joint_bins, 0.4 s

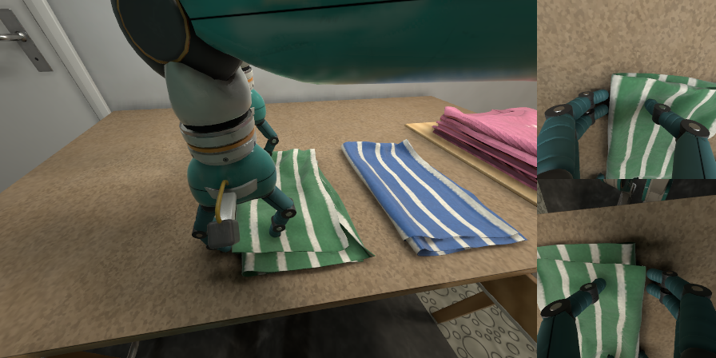R joints 78 9 -79 92 68 -91 -16, 319 94 819, 4 -7 -100, -40 91 -8, 56, tips 0 -37 145, 12 36 146, -12 35 146. L joints 85 50 -94 88 -89 60 -10, 493 161 819, 4 -8 -100, 40 -91 9, 50, tips 0 34 145, 12 -32 146, -12 -33 146. Torso joints 487. Base. Head 17 41. Camera 188 25 1052, 72 22 -66, 29 -96 0

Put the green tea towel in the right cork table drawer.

128 130 128 130 128 128 128 93 128 133 128 128 123 128 128 123 128 128 127 128 127 128 128 128 82 128 124 128 128 131 128 128 132 128 128 128 128 128 128 128
